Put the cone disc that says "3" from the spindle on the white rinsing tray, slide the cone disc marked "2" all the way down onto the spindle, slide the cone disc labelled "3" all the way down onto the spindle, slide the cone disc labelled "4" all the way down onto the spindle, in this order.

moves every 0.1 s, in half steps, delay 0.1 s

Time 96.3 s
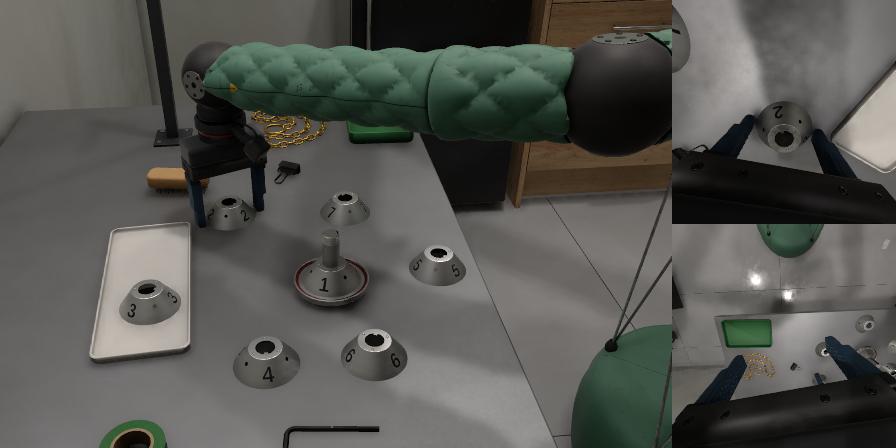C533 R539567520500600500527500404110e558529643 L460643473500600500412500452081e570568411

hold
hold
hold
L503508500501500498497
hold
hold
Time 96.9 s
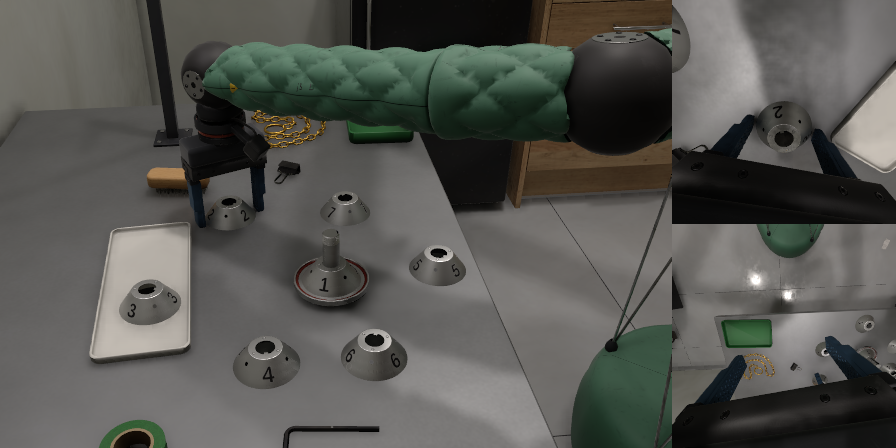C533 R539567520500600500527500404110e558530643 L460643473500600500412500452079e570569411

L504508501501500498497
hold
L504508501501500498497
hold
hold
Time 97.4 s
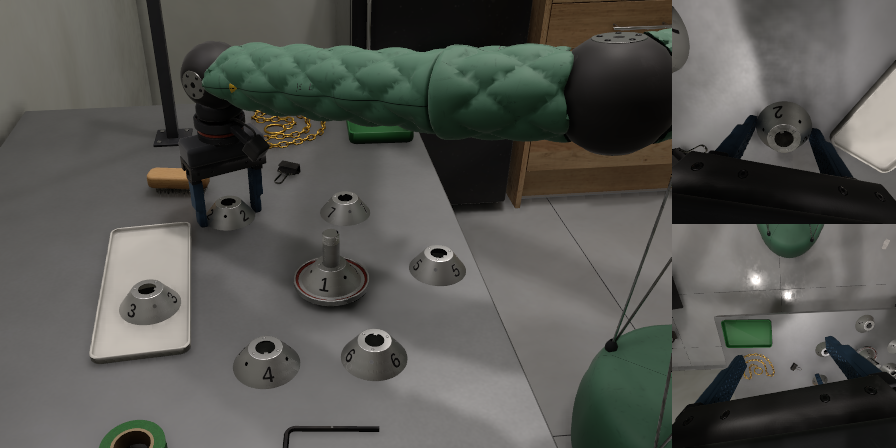C533 R539567520500600500527500404110e558530643 L460643473500600500412500452074e570569411

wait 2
L504488501500500500500
L504464501500498500500
L506432499500490500500e494472513
L508410496502482501500e497458508
L515404486502472501500
L527412472500464500500
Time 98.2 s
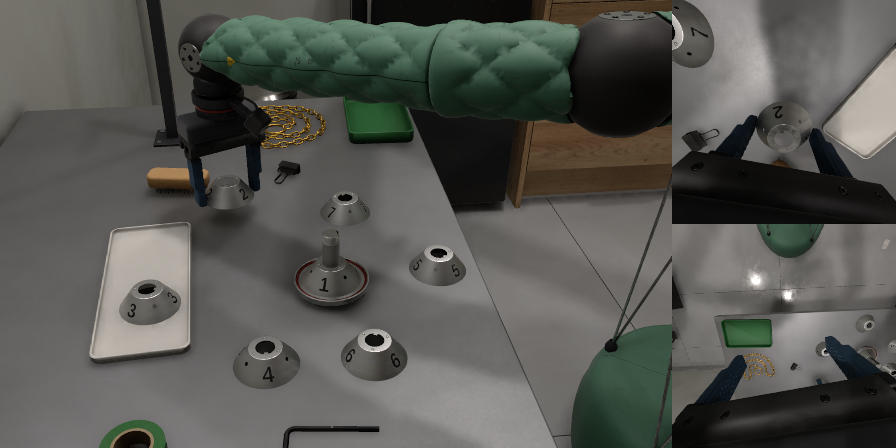C533 R539567520500600500527500404110e558530643 L460629472499600500417500444074e572559408

L543434452500462500500
L558460436501462498500e532484430
L567482422501464498500e537494421
L570494422501468498500e542500420
L573502421501468498500e547504420
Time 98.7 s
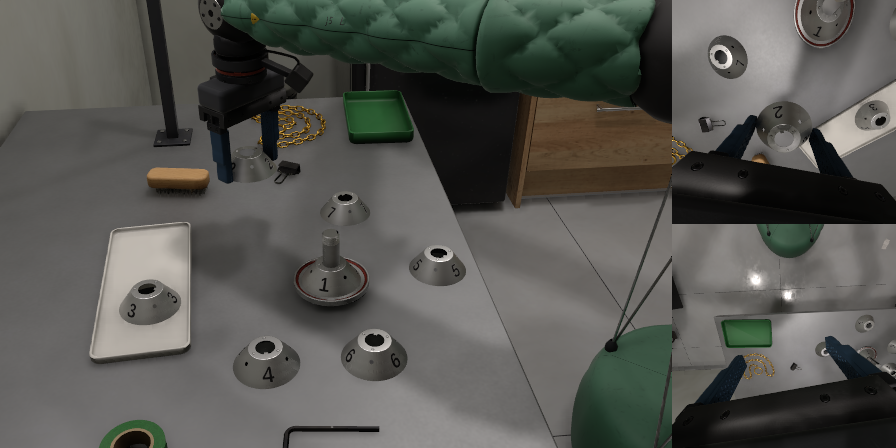C533 R539567520500600500527500404110e558529643 L476617455499600500443500418074e582552385

L571500423500470500500e549504424
L570498422500470500500e547504430
L569500424501470498500e549506434
L564506430501470498500e546512442
L554512440501474498500e541512453
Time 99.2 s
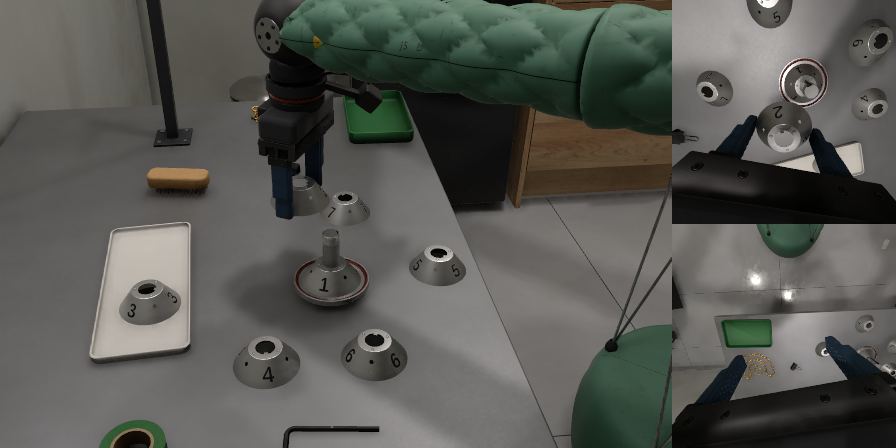C533 R539567520500600500527500404110e558530643 L492617437499600500466500406074e598550364

L537524462498484499500
L518534481
L507538493
L502532497
L503516500
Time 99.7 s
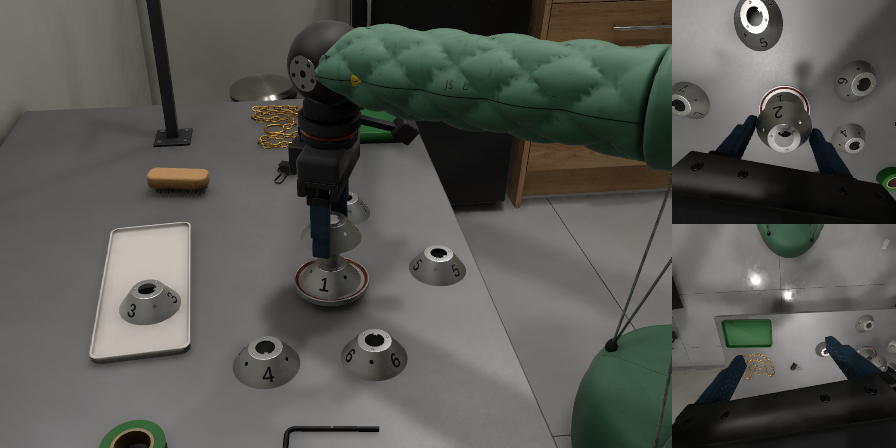C533 R539567520500600500527500404110e558530643 L498625430500600500476500403074e602554359

hold
hold
hold
hold
hold
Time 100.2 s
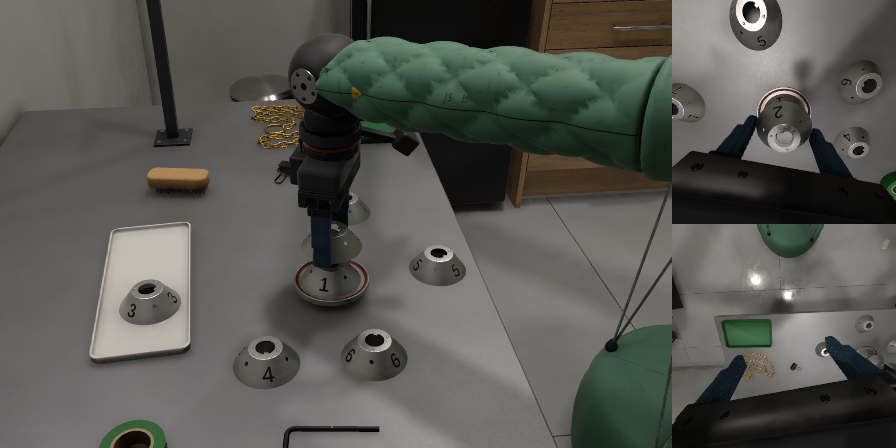C533 R539567520500600500527500404110e558530643 L498627430500600500475500403074e602554359

hold
hold
hold
hold
L502498501
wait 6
L502498497502498501500
L502500497502496501500
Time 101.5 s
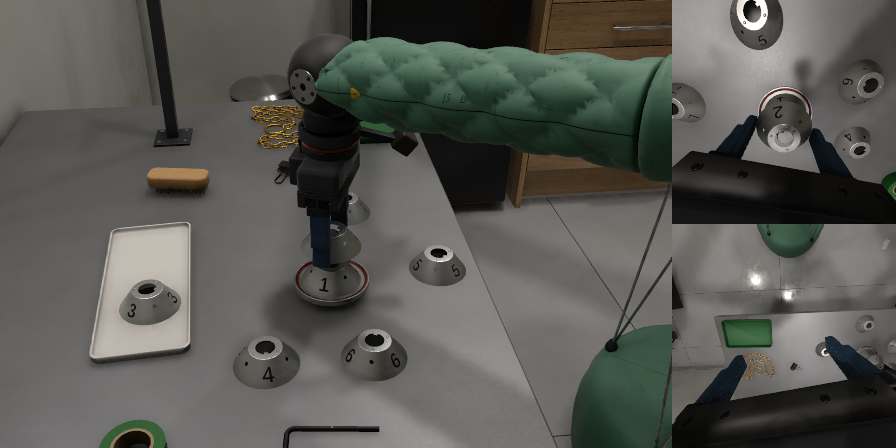C533 R539567520500600500527500404110e558530643 L498627430500600500476500403074e602555359

L502502497
L501504498
L503504500
L503504500
hold
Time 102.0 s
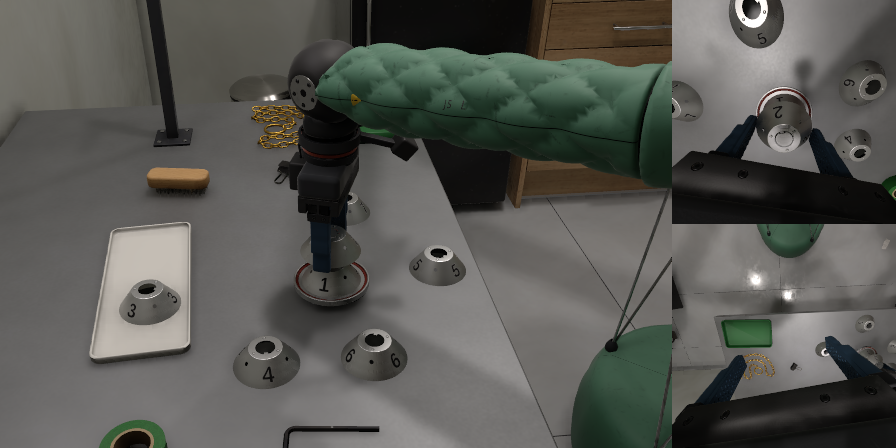C533 R539567520500600500527500404110e558530643 L498629430499600500477500403074e602556359

hold
hold
L503510500
L503526500
L503536500e486520512
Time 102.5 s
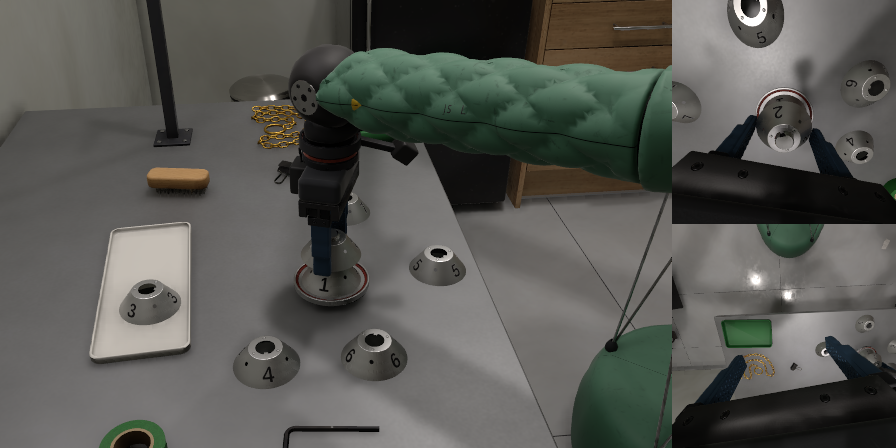C533 R539567520500600500527500404110e558530643 L498633430499600500477500403074e602557359

L501536498e486522512
L503528500
L504518498500500500500
hold
hold
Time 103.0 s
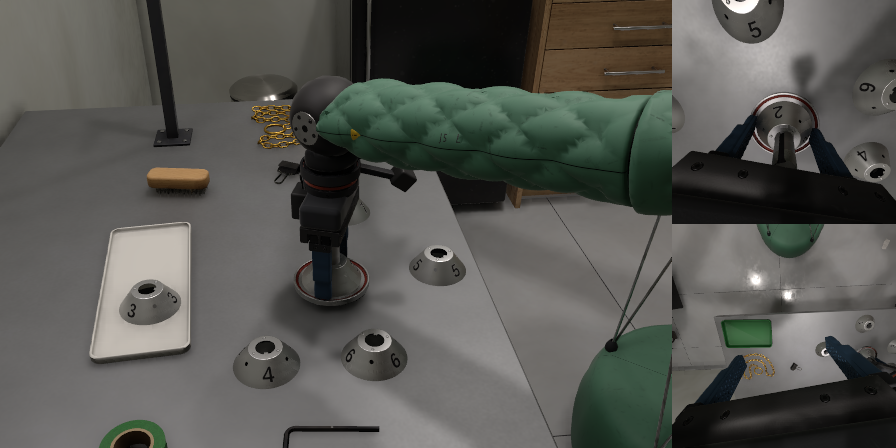C533 R539567520500600500527500404110e558530643 L498639430500600500477500403074e601560359

hold
L501498498500500500507
hold
hold
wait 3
L503476500
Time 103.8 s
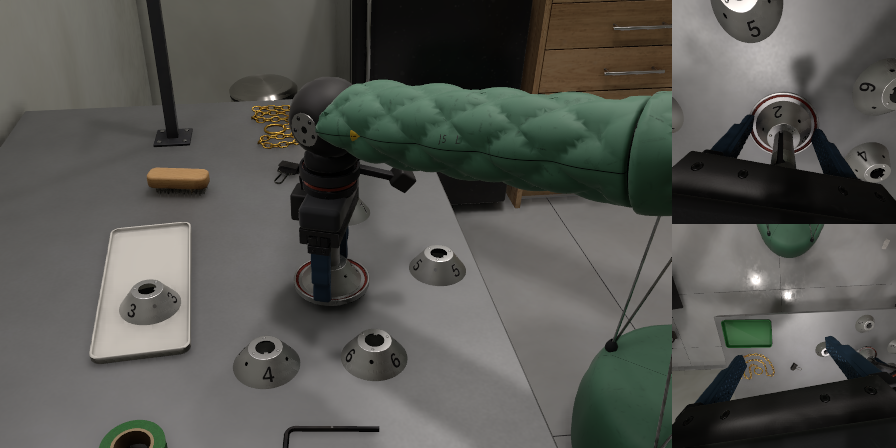C533 R539567520500600500527500404110e558530643 L498639430500600500477500403081e601560359

L503450500
L503422500e495472507
L498412499e492464511
L472420495
L442442488
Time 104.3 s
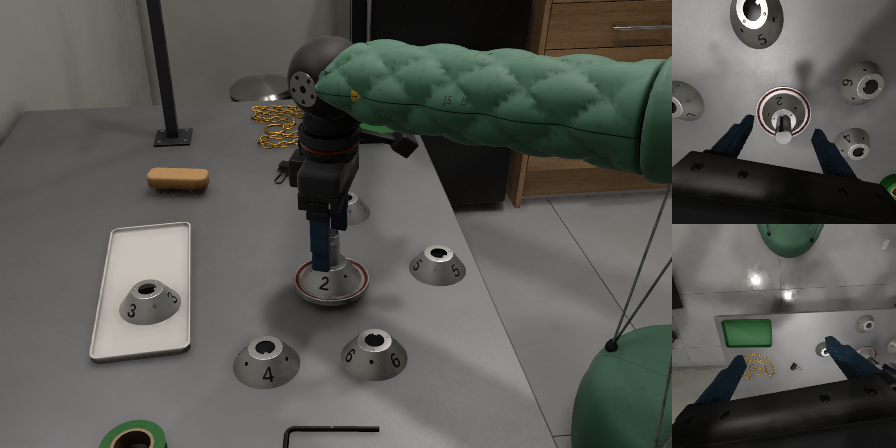C533 R539567520500600500527500404110e558530644 L495621429499600500477500403081e601552360

L417470486
L404494484e440514571
L401508481e436520580
L402506480499502502500e432524589
L403506481e430532600
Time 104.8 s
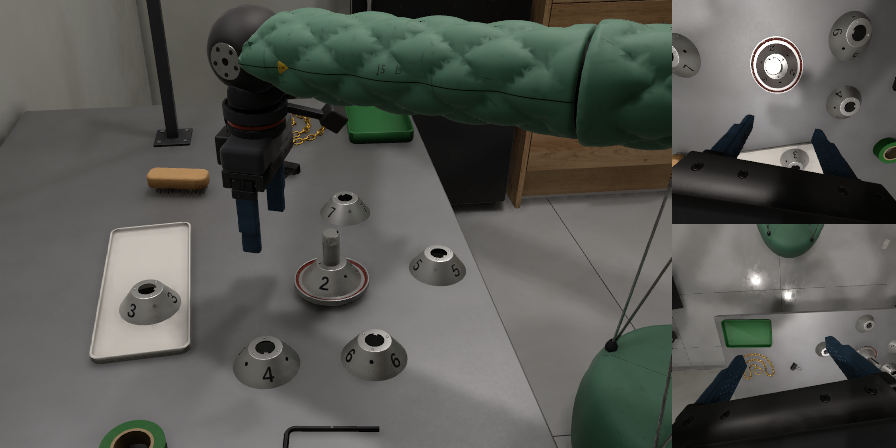C533 R539567520500600500527500404110e558530643 L473619426500600501477501403081e588553376

L402506482e426536615
L407510483e428540626
L413514485e430542641
L432528486e437544641
L454542489
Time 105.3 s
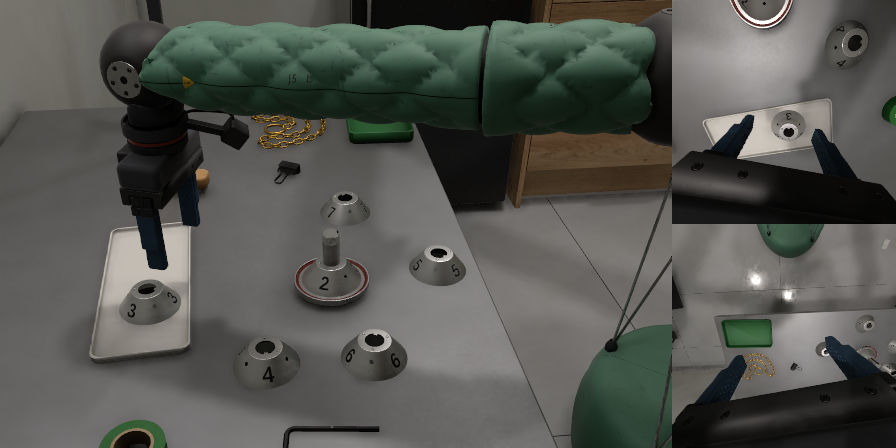C533 R539567520500600500527500404110e558530643 L448622422501600501476501403081e573560404

L477544491
L493540495499502502500
L503522495
L507508500
hold
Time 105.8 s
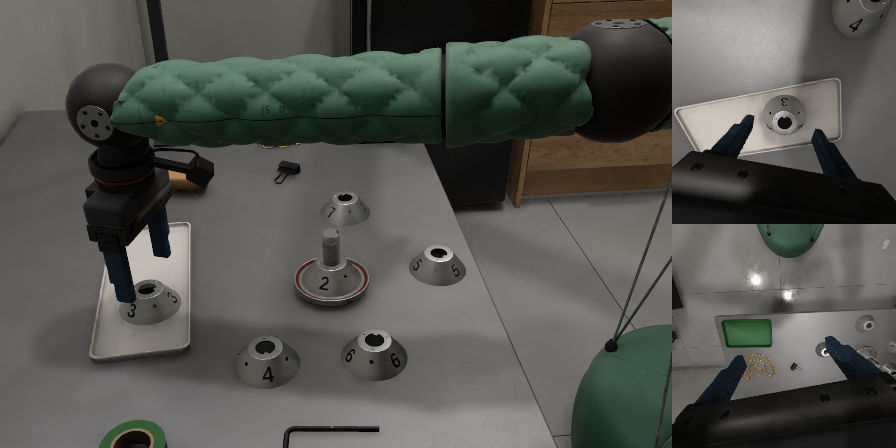C533 R539567520500600500527500404110e558530643 L442631420500600501475501403081e570565412

hold
hold
hold
L508498499
hold
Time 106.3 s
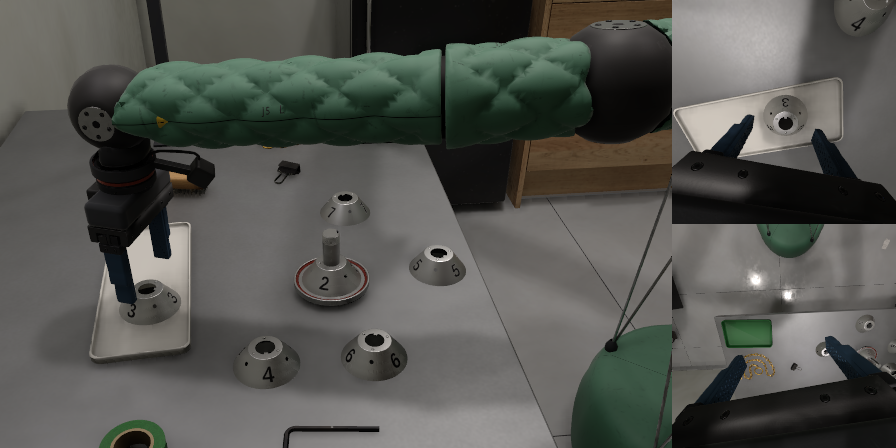C533 R539567520500600500527500404110e558530643 L442632421500600500475500403081e570566412

L508500499500498500500
L507512497500492500500
L507524497500488500500
L507532497500490500500
L507530497499492502500
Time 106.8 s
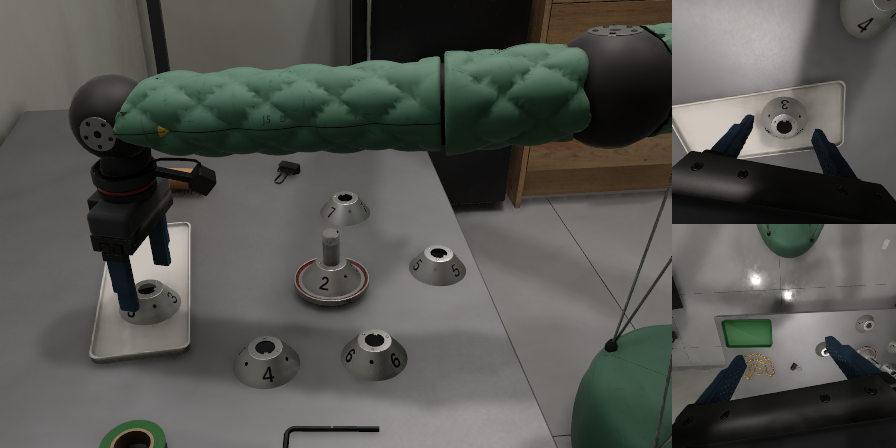C533 R539567520500600500527500404110e558530643 L442636420500600500481500402081e569569414

L508528499
L508520499
L508514499
L510508500
L510508500500500500500
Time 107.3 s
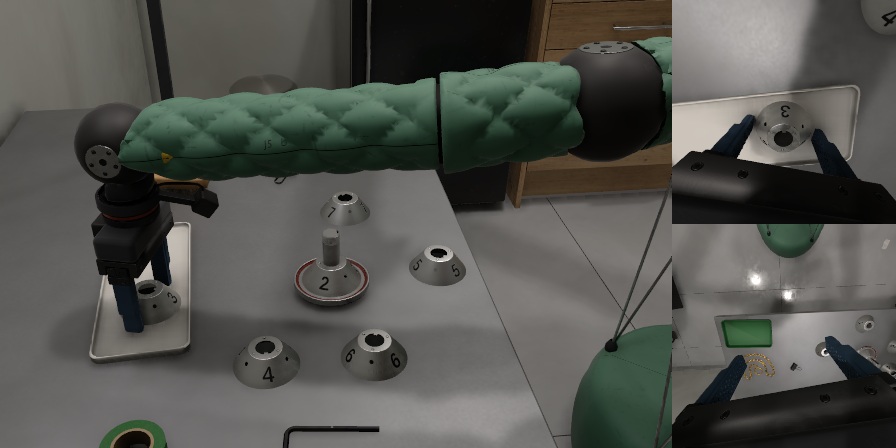C533 R539567520500600500527500404110e558530643 L442642420500600500484500401081e569572415

hold
hold
L509508501500500500497
hold
hold
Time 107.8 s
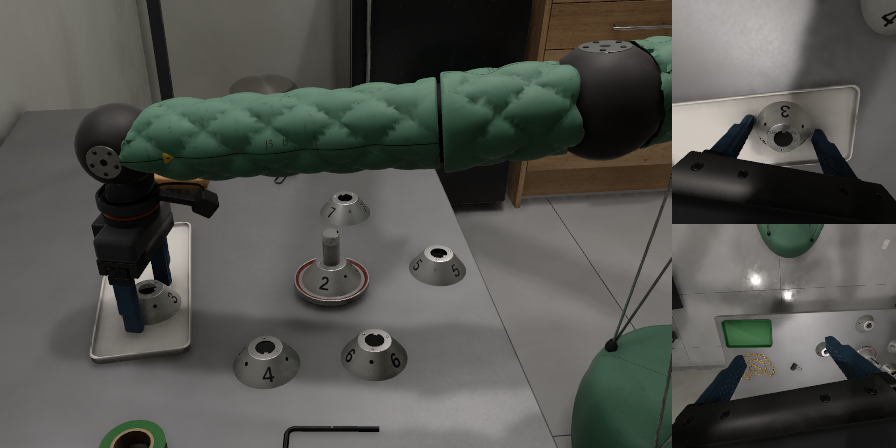C533 R539567520500600500527500404110e558530643 L442642420500600501484501401078e569572416

L510508500500500500497
hold
L508508499500500500497
hold
hold
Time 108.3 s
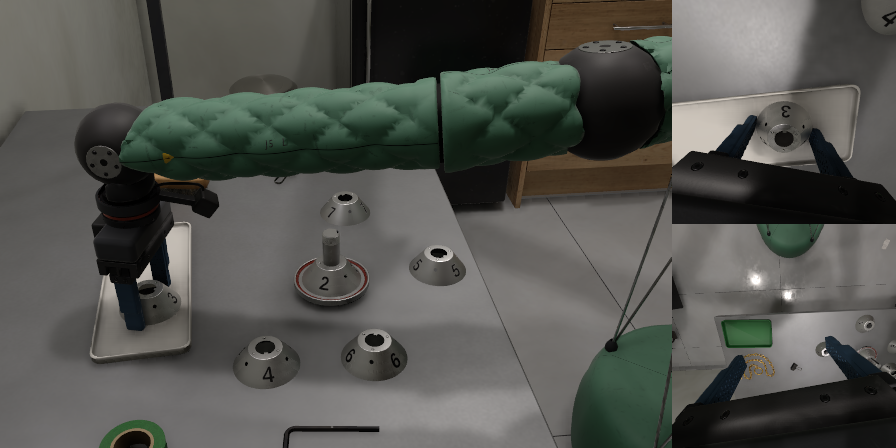C533 R539567520500600500527500404110e558530643 L442642420500600500484500401074e569572416

L510508500
hold
hold
L510488500
L510466500
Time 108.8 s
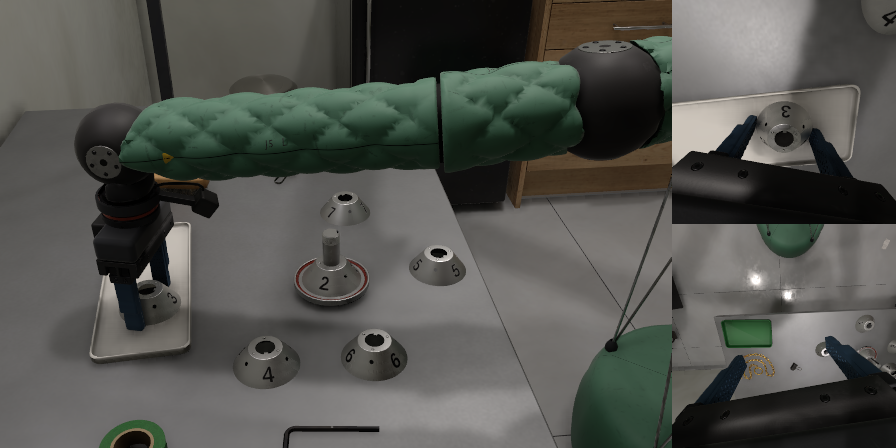C533 R539567520500600500527500404110e558530643 L442642420500600500484500401074e569572415

L507432500500498500500
Re495504497 L512408501500494500500e492464521
Re495504497 L527404504500490503500e504454488
L541410504500490503500
L563438508500490500500
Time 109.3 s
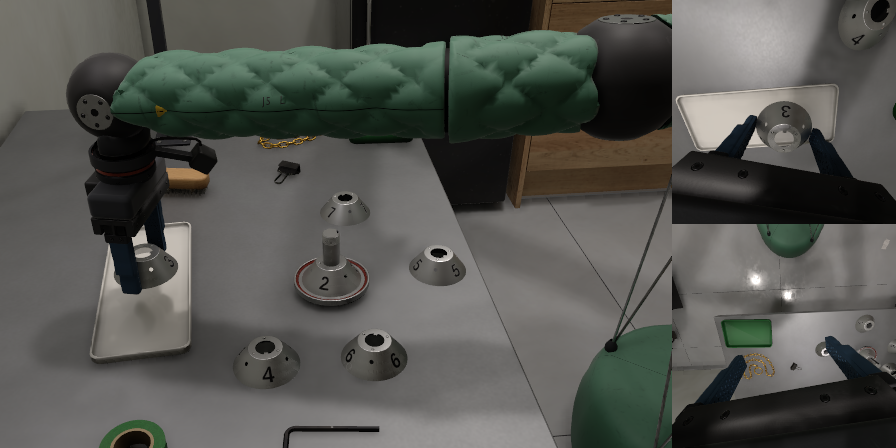C533 R539567520500600500527500404110e558529643 L446621421499600500489500401074e573559403

L581462513501490498500
L594484515501490498500e544486416
L599494519503490500500
L602496518503492500500
L602500518501492498500e544500438
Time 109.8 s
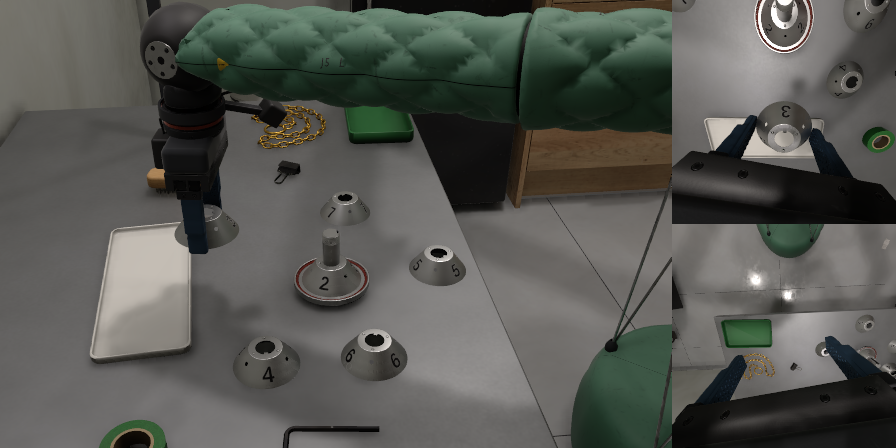C533 R539567520500600500527500404110e558529643 L467617424499600500497500400074e588552376

L605500518501492498500e543496442
L605502518501490498500
L594506515501492498500
L583512514501492498500
L556522510e515516482
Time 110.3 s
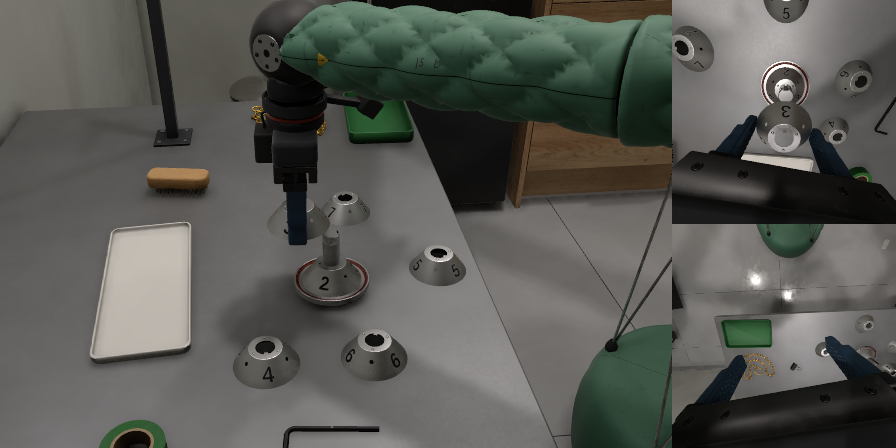C533 R539567520500600500527500404110e558529643 L494618429499600500506500400074e601550360

L530534506e498518499
L510538503
L504534501501500498500
L504518498
L502504497
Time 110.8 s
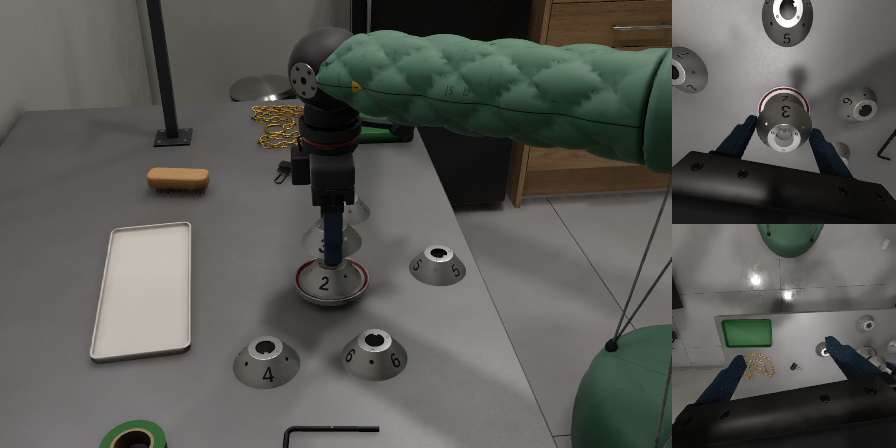C533 R539567520500600500527500404110e558530643 L498627430500600500507500400074e602554359

hold
hold
hold
hold
hold
L502498501500496500500
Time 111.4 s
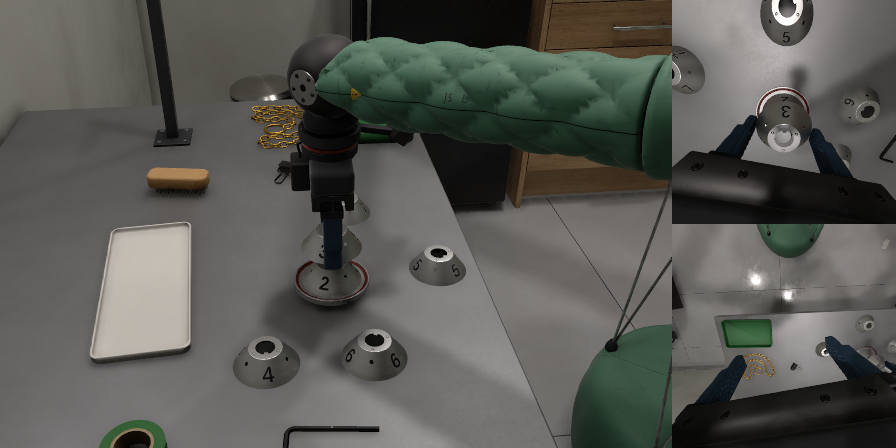C533 R539567520500600500527500404110e558530643 L498627430500600500507500400074e602554359

L502500501500494500500
L502504501
L503504500
L503504500
L503504500
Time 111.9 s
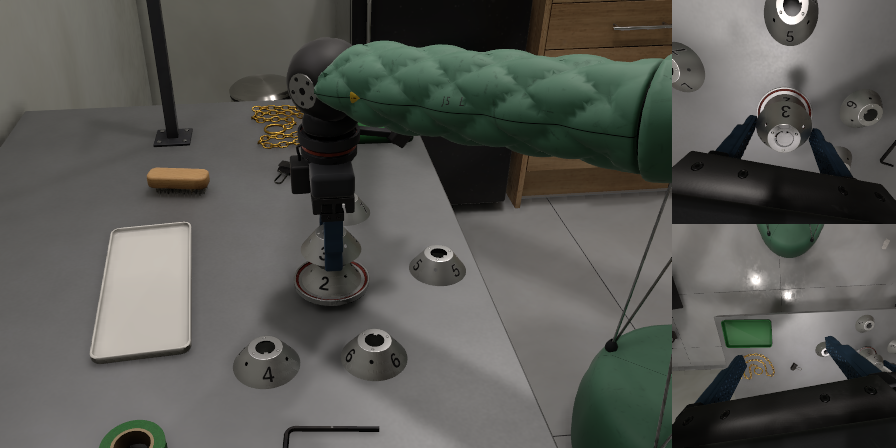C533 R539567520500600500527500404110e558530643 L498628430500600500509500400074e602555359

hold
hold
hold
L501510498
L501526498
L503536500
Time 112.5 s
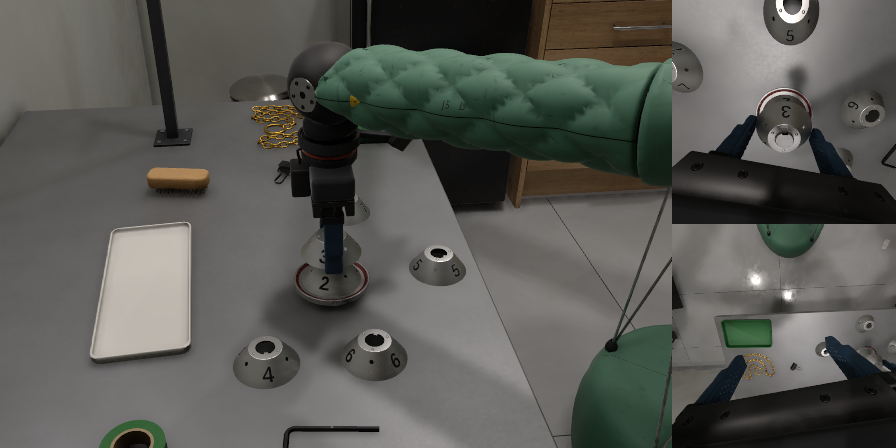C533 R539567520500600500527500404110e558530643 L498632430500600500509500400074e602557359

L503534500
L503528500e491518509
L501516498
L501504498
hold
